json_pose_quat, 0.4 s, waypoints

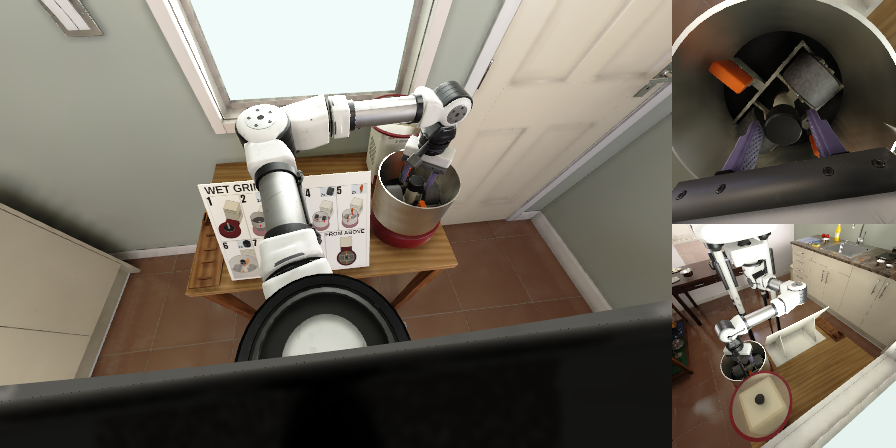R 648 -281 952, 0 0 -100, 57 82 -1, 56. Base. Head -6 58. Camera 238 -8 1431, 52 -6 -85, -11 -99 0
{"arm": {"position": [0.648, -0.281, 0.952], "rotation": [0.001, -0.297, -0.955, 0.002], "gripper": 0.056}, "base": [0.000, 0.000, 0.000], "head": [-0.110, 1.017]}

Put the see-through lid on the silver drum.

{"arm": {"position": [0.648, -0.282, 0.991], "rotation": [0.004, -0.039, -0.999, 0.002]}}
